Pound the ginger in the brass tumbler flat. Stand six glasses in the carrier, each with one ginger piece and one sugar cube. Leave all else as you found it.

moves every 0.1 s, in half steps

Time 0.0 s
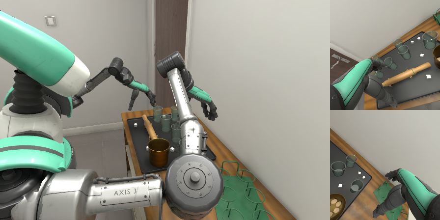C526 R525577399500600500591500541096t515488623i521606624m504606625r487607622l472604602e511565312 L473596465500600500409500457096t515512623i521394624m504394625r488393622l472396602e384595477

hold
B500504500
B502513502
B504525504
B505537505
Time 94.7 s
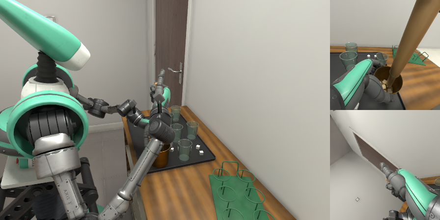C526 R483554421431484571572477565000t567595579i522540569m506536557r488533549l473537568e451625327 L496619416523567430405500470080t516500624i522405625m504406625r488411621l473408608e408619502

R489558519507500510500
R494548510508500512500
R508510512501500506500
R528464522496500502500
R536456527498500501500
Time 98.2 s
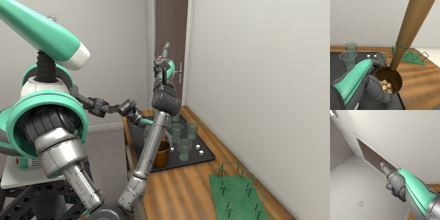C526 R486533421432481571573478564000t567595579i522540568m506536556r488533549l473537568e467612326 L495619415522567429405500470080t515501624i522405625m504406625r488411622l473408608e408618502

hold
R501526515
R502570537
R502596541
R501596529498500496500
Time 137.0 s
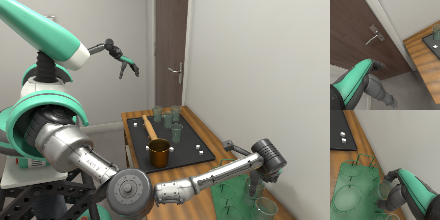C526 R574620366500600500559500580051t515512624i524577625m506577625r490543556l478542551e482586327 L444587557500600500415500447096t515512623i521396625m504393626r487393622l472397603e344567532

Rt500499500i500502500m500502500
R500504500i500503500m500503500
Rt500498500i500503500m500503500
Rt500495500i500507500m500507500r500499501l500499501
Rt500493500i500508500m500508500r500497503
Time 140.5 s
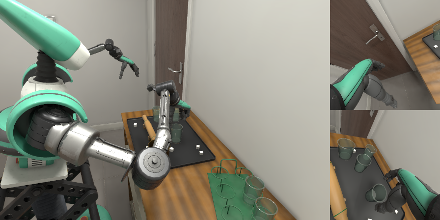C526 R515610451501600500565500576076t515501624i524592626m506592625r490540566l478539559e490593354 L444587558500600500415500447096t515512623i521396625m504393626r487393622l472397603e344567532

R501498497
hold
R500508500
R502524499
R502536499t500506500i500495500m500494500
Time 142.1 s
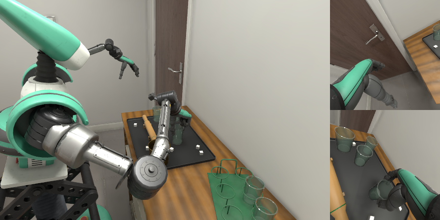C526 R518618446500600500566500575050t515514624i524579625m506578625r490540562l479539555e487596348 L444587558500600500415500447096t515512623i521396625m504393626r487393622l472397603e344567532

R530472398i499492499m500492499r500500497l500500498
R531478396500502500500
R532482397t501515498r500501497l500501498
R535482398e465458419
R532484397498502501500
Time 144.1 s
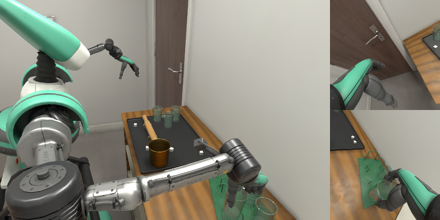C526 R550608345500600500570500572050t515514624i524579625m507578626r490542556l478542551e456561301 L444587557500600500415500447096t515512623i521396625m504393626r487393622l472397603e344567532

hold
hold
hold
R503510505
R506524508
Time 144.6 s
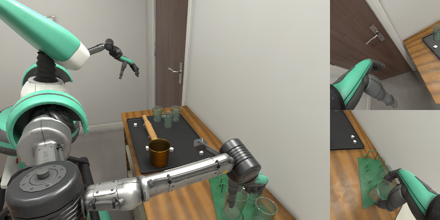C526 R550608345500600500570500572050t515514624i524579625m507578626r490542556l478542551e456561301 L444587558500600500415500447096t515512623i521396625m504393626r487393622l472397603e344567532

R505544506
R501554502
R499546503502500499500
R499532503t502512499i499495500m500495499r500501500
R499516503t501504500i500499500m500499500
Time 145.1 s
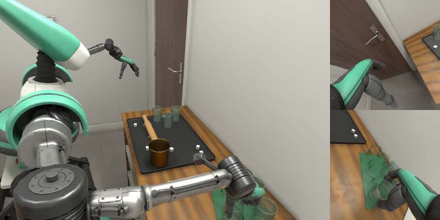C526 R551619346500600500570500571050t515512624i524578625m507577625r490542556l478542551e457563301 L444587557500600500415500447096t515512623i521396625m504393626r487393622l472397603e344567532

R499508503t501500500i500501500m500501500r500499500
Rt500499500i500502500m500502500r500499500
R501508502t500499500i500503500m500503500
Rt500499500i500503500m500503500
Rt500496500i500506500m500507500r500500501l500499501
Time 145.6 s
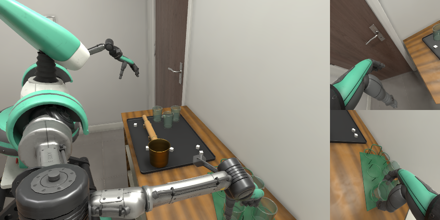C526 R551620346500600500570500572056t514509624i524581625m506580625r490541556l478542551e457563301 L444587558500600500415500447096t515512623i521396625m504393626r487393622l472397603e344567532

R498494501t501493500i500508500m500509500r500499504
R499458503t501495500i500506500l501498505
R496418511t501500500i500501500m500502500r500499506l501499503
R484428545500504500500t500497500i500505500m500505500r500500505l501499505
R472466585500508500500r500500504l500499504
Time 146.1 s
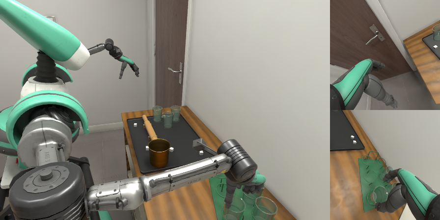C526 R550609350500600500571500571070t515504624i524589626m506589625r490540563l479540556e457562301 L444587558500600500415500447096t515512623i521396625m504393626r487393622l472397603e344567532

R467492605500510500500l500499504
R465498611500510500500i500501500m500501500r500500502l500500502
R465500611500510500500
R465500611502510499500
R465498611502510499500
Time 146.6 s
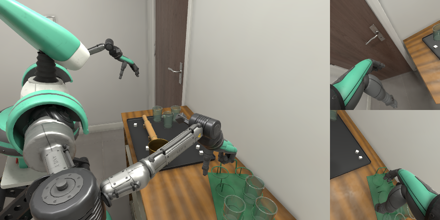C526 R540608379500600500577500564077t515501624i524593626m507592625r490540566l478539559e462569304 L444587558500600500415500447096t515512623i521396625m504393626r487393622l472397603e344567532

R465498611500510500500e552560543
R467498610500510500500
R465498611500510500500
R464502609500510500500
R465500611502508499500
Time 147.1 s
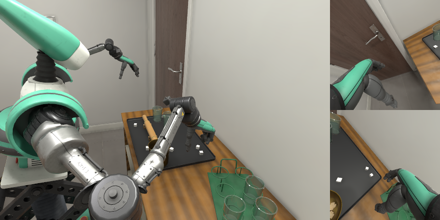C526 R531608408500600500582500557077t515501624i524593626m507592625r490540566l478539559e477585320 L444587558500600500415500447096t515512623i521396625m504393626r487393622l472397603e344567532

R465500611502508499500
R465498611500510500500
R464498609500510500500
R464500609500510500500
R464500609499510498500e528506607
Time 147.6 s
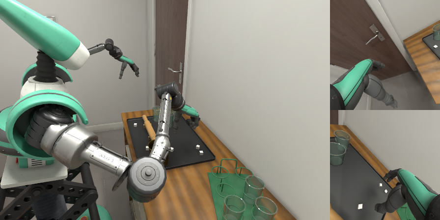C526 R522608437499600500587501550077t515501624i524593626m507592625r490540566l478539559e488593347 L444587558500600500415500447096t515512623i521396625m504393626r487393622l472397603e344567532

R465500611499510498500e521498608
R465500611502508499500
R463498611502508499500
R464500609500510500500
R464500609500510500500
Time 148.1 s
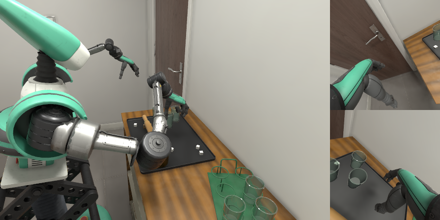C526 R513608466500600499591501542077t515501624i524593626m507593625r490540566l478539559e490592377 L444587558500600500415500447096t515512623i521396625m504393626r487393622l472397603e344567532

R463504607502508499500e484474599
R466510599502508499500e482462587
R480508563502506499500e486474554
hold
R500500500
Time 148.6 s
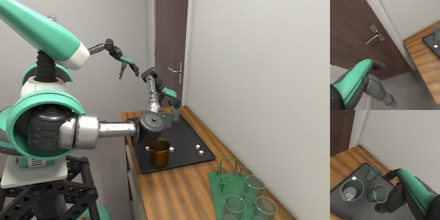C526 R506610486500600500593500536077t515501624i524593626m507593625r490540566l478539559e486586395 L444587558500600500415500447096t515512623i521396625m504393626r487393622l472397603e344567532

hold
hold
hold
R504516494
R505532488t500504500i500498500m500497500
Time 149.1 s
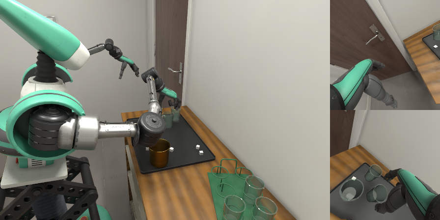C526 R506611485500600500593500536077t515501624i524593626m507593625r490540566l478539559e487587394 L444587558500600500415500447096t515512623i521396625m504393626r487393622l472397603e344567532

R505542491t500510500i500493500m500492500
R501540497t500513500i500489500m500488500
R500532500t500511500i500489500m500488500
R500520500t500499500i500496500m500495500
Ri500495500
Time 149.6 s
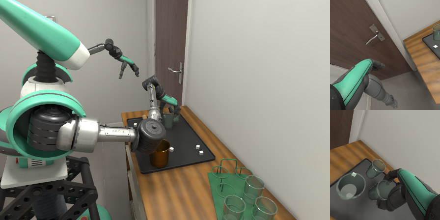C526 R507619484500600500593500536053t515513624i524581626m506580626r490540566l478539559e486591392 L444587558500600500415500447096t515512623i521396625m504393626r487393622l472397603e344567532

Rt500505500i500498500m500498500
Rt501512500i499496500m500495499r500500497l501500498
Rt501516498i499494499m500493498
R502496495r500500497l501500497
R520482468t501515498i499491499m500492498r500500497
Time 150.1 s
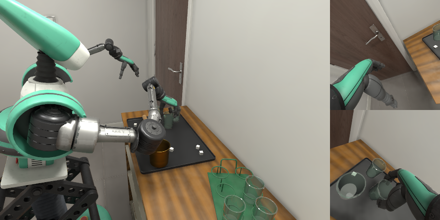C526 R507620484500600500593500536050t515514624i524579625m506578625r490540563l479539557e486592391 L444587558500600500415500447096t515512623i521396625m504393626r487393622l472397603e344567532

R544466439500502500500r500500497l501500498e523486447
R558464418500504500500r500500497l500500498
R562470412t500515498r500500497l500500498
R563478409500502500500
R563480409498504501500r500501497l500501498
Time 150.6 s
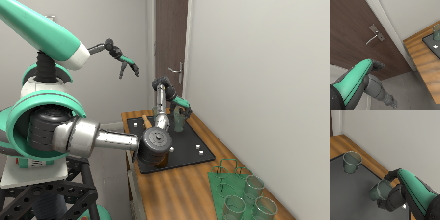C526 R521612464500600501594500534050t515513624i524579625m507578625r490540559l479539554e491590374 L444587558500600500415500447096t515512623i521396625m504393626r487393622l472397603e344567532

R561480410e508488425
R561480410500502500500e503486425
R563478411500502500500i500492499r500501499l500501499e499486429
R563480409500504500500e495488436
R563480409500504500500e494488438
